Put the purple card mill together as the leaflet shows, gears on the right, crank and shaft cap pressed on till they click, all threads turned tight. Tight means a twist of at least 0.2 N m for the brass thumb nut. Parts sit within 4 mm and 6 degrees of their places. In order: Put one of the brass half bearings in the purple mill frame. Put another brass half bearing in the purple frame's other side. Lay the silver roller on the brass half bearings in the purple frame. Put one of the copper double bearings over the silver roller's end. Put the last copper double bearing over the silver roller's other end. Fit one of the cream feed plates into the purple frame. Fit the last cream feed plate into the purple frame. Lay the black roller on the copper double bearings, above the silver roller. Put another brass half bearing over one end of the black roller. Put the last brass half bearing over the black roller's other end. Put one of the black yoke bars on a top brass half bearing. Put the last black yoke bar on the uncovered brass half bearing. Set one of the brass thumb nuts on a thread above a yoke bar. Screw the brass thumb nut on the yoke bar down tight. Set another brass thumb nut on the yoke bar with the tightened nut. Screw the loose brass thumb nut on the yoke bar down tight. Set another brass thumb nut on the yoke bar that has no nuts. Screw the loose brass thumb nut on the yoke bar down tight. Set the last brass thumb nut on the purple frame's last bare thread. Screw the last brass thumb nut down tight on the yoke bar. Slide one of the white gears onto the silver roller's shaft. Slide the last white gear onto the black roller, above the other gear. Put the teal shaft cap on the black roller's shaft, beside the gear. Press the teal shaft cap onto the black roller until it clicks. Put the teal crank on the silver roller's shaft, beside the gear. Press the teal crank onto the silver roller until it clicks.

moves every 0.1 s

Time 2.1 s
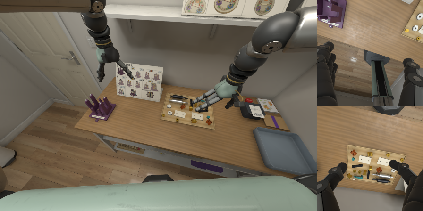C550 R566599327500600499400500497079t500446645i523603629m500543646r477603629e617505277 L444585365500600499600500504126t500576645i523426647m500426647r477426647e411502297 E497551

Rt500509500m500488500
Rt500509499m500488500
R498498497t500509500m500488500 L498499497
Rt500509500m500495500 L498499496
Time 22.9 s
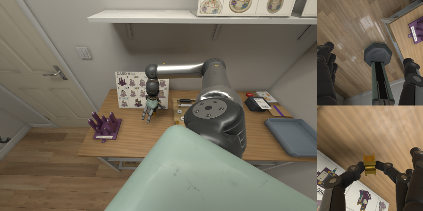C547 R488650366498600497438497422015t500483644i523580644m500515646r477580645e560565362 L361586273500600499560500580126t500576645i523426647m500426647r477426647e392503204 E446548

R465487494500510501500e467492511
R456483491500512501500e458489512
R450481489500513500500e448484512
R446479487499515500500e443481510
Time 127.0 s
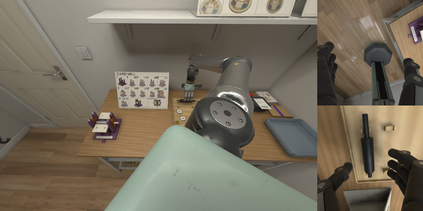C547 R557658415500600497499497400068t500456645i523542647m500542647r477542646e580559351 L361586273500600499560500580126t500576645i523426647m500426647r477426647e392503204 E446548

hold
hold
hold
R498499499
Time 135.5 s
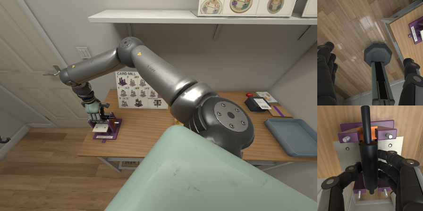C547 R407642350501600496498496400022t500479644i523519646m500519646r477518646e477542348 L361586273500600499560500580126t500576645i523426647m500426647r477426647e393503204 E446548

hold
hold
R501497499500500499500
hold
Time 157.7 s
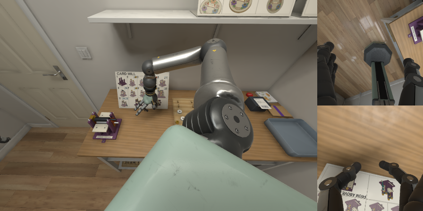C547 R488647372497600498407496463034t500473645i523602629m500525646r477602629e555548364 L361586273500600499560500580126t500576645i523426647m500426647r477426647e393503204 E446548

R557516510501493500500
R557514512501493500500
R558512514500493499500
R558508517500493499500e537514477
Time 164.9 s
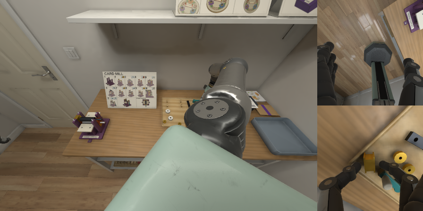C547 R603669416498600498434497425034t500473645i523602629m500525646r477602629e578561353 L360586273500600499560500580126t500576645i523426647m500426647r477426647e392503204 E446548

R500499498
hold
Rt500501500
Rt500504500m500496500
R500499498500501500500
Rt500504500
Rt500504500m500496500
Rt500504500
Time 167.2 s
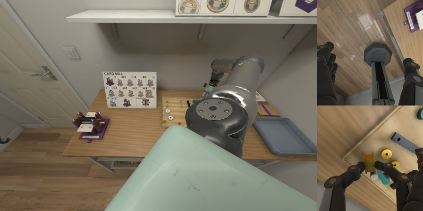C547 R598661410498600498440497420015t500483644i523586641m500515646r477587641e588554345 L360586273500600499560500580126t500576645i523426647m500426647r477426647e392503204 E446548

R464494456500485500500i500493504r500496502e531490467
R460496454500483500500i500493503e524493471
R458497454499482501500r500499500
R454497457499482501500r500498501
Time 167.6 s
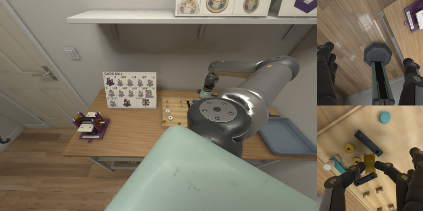C547 R581659392499600498462498408015t500483644i523578645m500515646r477583643e600551331 L360586273500600499560500580126t500576645i523426647m500426647r477426647e392503205 E446548

R451497461499482501500
R447498468499482501500r500497501e498501503
R443499475499482501500e491507513
R440499482499482501500
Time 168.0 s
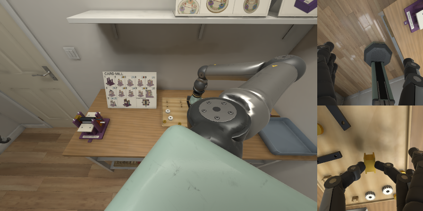C547 R558659378500600497488497401015t500483644i523577645m500515646r477579645e600550331 L360586273500600499560500580126t500576645i523426647m500426647r477426647e392503205 E446548

R439498488500483500500r500498501
R439499491500483500500
R438499492499483501500
R439499492499483501500
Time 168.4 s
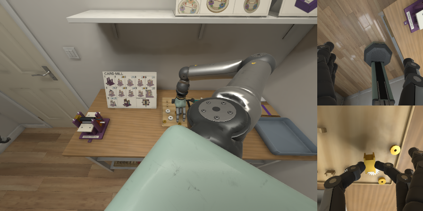C547 R531658374500600497515497401015t500483644i523577645m500515646r477577645e589554344 L360586273500600499560500580126t500576645i523426647m500426647r477426647e392503205 E446548

R439498492500483500500
R439498493500483500500
R439499493500483500500
R439497492500483500500e448509526
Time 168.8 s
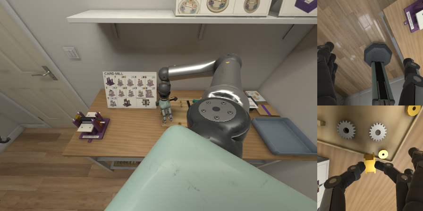C547 R504658371501600496540496408015t500483644i523577645m500515646r477577645e570560358 L361586273500600499560500580126t500576645i523426647m500426647r477426647e392503205 E446548

R439494492500483501500e446503522
R440490491501483501500
R441487488501483500500e443498514
R442481486500482500500e439484511 Le500500503
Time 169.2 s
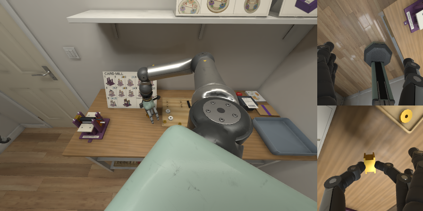C547 R478655368502600497562497422015t500483644i523577645m500515646r477577645e546561366 L361586273500600499560500580126t500576645i523426647m500426647r477426647e392503204 E446548

R444477486500482500500e440471506
R446473486500483501500e442464500
R447470485500483500500e441461494
R449468485500483500500e443466489
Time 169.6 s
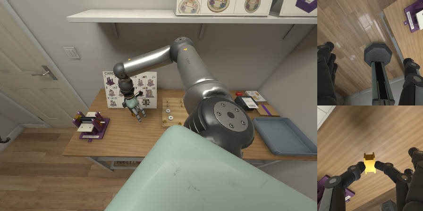C547 R454644362503600498581497441015t500483644i523577645m500515646r477577646e521545366 L361586273500600499560500580126t500576645i523426647m500426647r477426647e393502204 E446548

R449469484500483500500e449476487
R448472485500483500500e448483483
R447474485500483501500e447481478
R445477486500483501500e446480472
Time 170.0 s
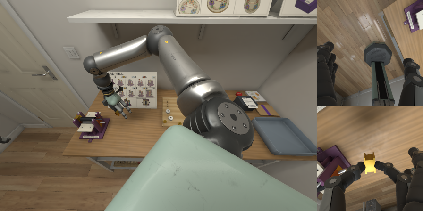C547 R431632356503600498593496464015t500483644i523577645m500515646r477577646e499536359 L361586273500600499560500580126t500576645i523426647m500426647r477426647e393502204 E446548

R443481488501483500500e443487466
R443486489501483500500e442496462
R445490490500484501500
R455493492500487501500
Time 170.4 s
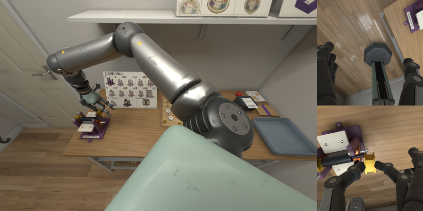C547 R406626352503600499599496489015t500483644i523577645m500515646r477577646e475532344 L361586273500600500560500580126t500576645i523426647m500426647r477426647e393502204 E446548

R470495494501491500500
R485497497501495501500
R496498499
hold
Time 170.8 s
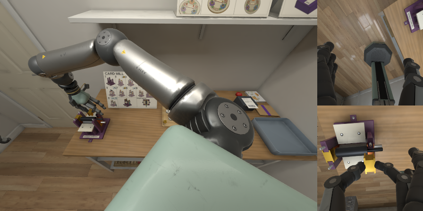C547 R397625351503600500600497498015t500483644i523577645m500515646r477577646e467534336 L361586273500600500560500580126t500576645i523426647m500426647r477426647e394502204 E446548

hold
R502499500500500500500
hold
R502502499
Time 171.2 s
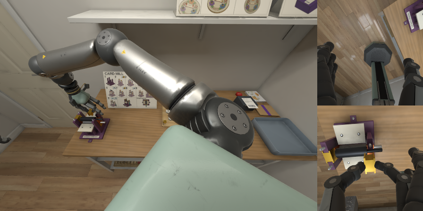C547 R397625351503600500600497498015t500483644i523577645m500515646r477577646e467534336 L361586273500600500560500580126t500576645i523426647m500426647r477426647e393502204 E446548

R503508499
R504513499
R505514499501500500500
R504511499
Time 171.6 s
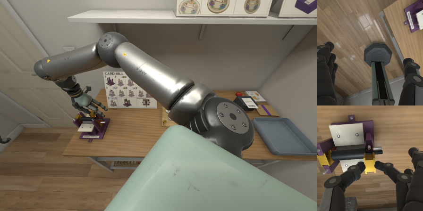C547 R398630351503600500600497498015t500483644i523577645m500515646r477577646e467536337 L361586273500600500560500580126t500576645i523426647m500426647r477426647e393503204 E446548

R502505498
hold
hold
hold
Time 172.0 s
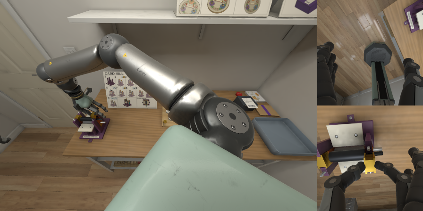C547 R398632351503600501600497498015t500483644i523577645m500515646r477577646e467537338 L361586273500600500560500580126t500576645i523426647m500426647r477426647e393503204 E446548

hold
R502499500
R503499501
R503499501
hold
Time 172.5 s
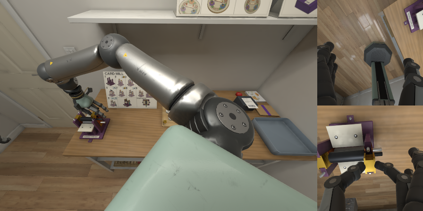C547 R398632351503600501600497498015t500483644i523577645m500515646r477577646e467537338 L361586273500600500560500580126t500576645i523426647m500426647r477426647e393502204 E446548

hold
R501500499
R501502498
R501504498
R502505498
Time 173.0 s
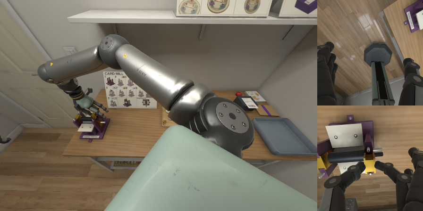C547 R398633351503600501600497498015t500483644i523577645m500515646r477577646e467538338 L361586273500600500560500580126t500576645i523426647m500426647r477426647e393502204 E446548

R502509499500501500500
R502512499
R502511499
R502509500
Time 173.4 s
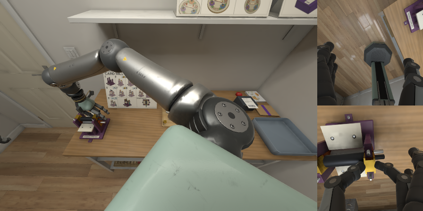C547 R398638351503600501600497497015t500483644i523577645m500515646r477577646e466541338 L361586273500600500560500580126t500576645i523426647m500426647r477426647e393502204 E446548

R502505500
hold
hold
R502499499t500513495m500481492
Rt500505499m500493498
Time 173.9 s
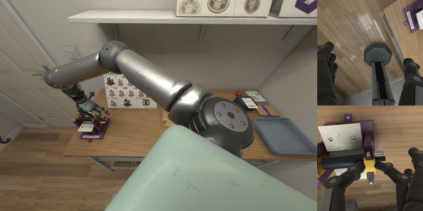C547 R398639351503600501600497497015t500483644i523577645m500515646r477577646e466542338 L361586273500600500560500580126t500576645i523426647m500426647r477426647e393502204 E446548

Rt500499500m500501500
hold
hold
R502497499t500499500m500500499
R502486499t500497500i500502499m500503500r500502499
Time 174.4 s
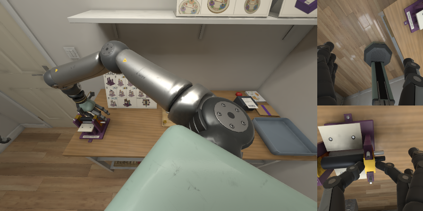C547 R398639351503600501600497497019t500480645i523577645m500517646r477577646e466542338 L361586273500600500560500580126t500576645i523426647m500426647r477426647e393502204 E446548

R504474500t500493500i500510495m500508500r500510495
R515468503500502500500t500493500i500514493r500514492
R530471505500505500500t500495500i500518490r500514492
R545485509499508500500i500515490r500513491
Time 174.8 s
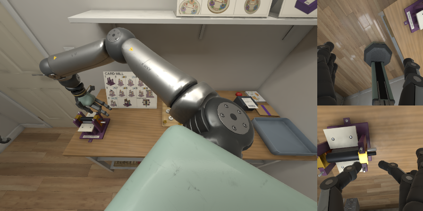C547 R404627352503600501600497494032t500474645i523591638m500524646r477589639e474533343 L361587273500600500560500580126t500576645i523426647m500426647r477426647e394503205 E446548

R556502512499510500500i500511492r500511492
R558517512500511500500r500509493
R554525511500510500500r500506495e544510527
R554529510499510500500i500503497r500504497e543513523
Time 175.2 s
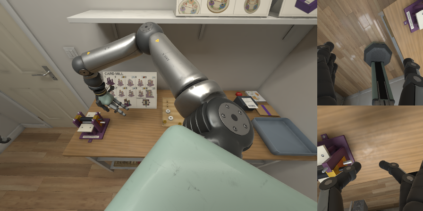C547 R428633357503600500598497478034t500473645i523600631m500525646r477600631e495534357 L361586273500600499560500580126t500576645i523426647m500426647r477426647e393503204 E446548

R553528510500510500500e543515520
R555529510500511500500i500502498e543518517
R554528510500511500500i500504496e542516513
R555528511500511500500i500504496
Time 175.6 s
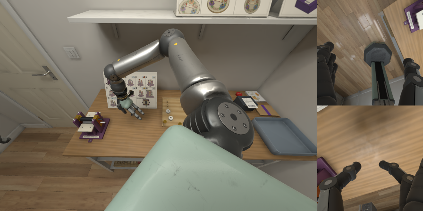C547 R451646362503600500593497463034t500473645i523600632m500525646r477603629e516541365 L361586273500600500560500580126t500576645i523426647m500426647r477426647e393503204 E446548

R555526511500511500500e551524509
R557522511500510500500
R558518511500510500500e556520500
R558512511500511500500e557519495
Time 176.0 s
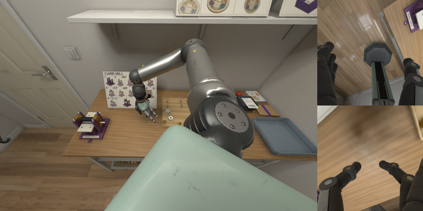C547 R475656367502600499586498449034t500473645i523600632m500525646r477603629e540550367 L361586273500600499560500580126t500576645i523426647m500426647r477426647e393503204 E446548

R561508512501511500500
R560504512501510500500
R560501512501511500500
R560499512500511500500
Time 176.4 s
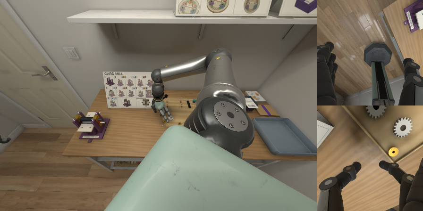C547 R501659373501600499576499435034t500473645i523600632m500525646r477603629e566556360 L361586273500600499560500580126t500576645i523426647m500426647r477426647e392503204 E446548

R561499511500510499500
R561499511501510499500
R560498512501511500500
R561499512500511500500e535501470
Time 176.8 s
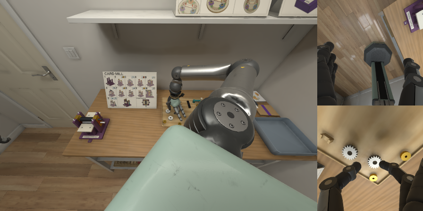C547 R528659378501600499565499424034t500473645i523600632m500525646r477603629e587561345 L361586273500600499560500580126t500576645i523426647m500426647r477426647e392503205 E446548

R561499512500510500500e528494473
R561498512501510499500e523491476
R561498512501511499500e520495476
R560499512501510500500e517497478
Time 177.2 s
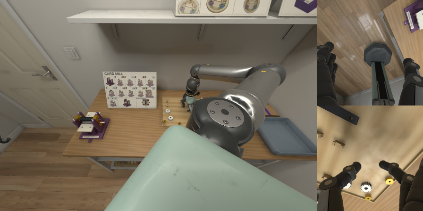C547 R555659384501600499552499414034t500473645i523600632m500525646r477603629e599558333 L360586273500600499560500580126t500576645i523426647m500426647r477426647e392503205 E446548

R560499512501510500500e513497483
R561498511500510499500e509498486
R556498511501510500500e507499489
R544499508501508500500e504500494
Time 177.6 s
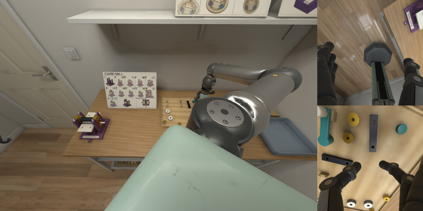C547 R580659389500600500538500408034t500473645i523600632m500525646r477603629e604558326 L360587273500600499560500580126t500576645i523426647m500426647r477426647e392503205 E446548

R531499505500505499500
R516498502500503499500
hold
hold
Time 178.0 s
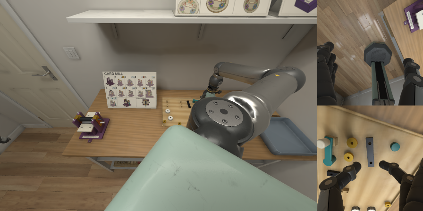C547 R589659391500600500533499406034t500473645i523600632m500525646r477603629e604557325 L360586273500600499560500580126t500576645i523426647m500426647r477426647e392503205 E446548

hold
hold
R501499499
R501504498t500501500i500503497m500499500
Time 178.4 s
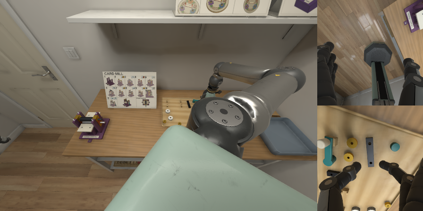C547 R589659391500600500533500406034t500473645i523600632m500525646r477603629e604557325 L360586273500600499560500580126t500576645i523426647m500426647r477426647e392503205 E446548

R500513497t500505499i500502498m500493499r500499501
R500518497t500501500i500503497m500499500r500500499
R501518498501500501500t500504499i500503497m500495499r500499500
R501515498t500499501i500504496m500502501r500501499
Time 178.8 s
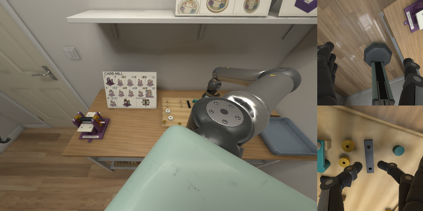C547 R589667390500600500533500406027t500476644i523598633m500521646r477599632e603558327 L360586273500600499560500580126t500576645i523426647m500426647r477426647e392503205 E446548

R501513498t500499500r500504496e498508503
R500512498i500504496r500504496e497506504
R500511499e496504506
R501508499r500504497
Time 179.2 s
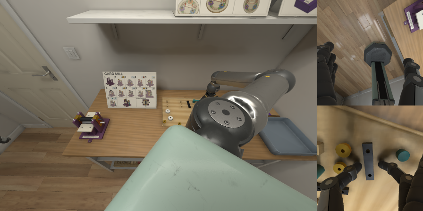C547 R589673391500600500533500406030t500475645i523598633m500523647r477599632e602561328 L360586273500600499560500580126t500576645i523426647m500426647r477426647e392503205 E446548

R500503499
Ri500504496
Rr500501499
hold
R500501499500501500500t500503500m500497500
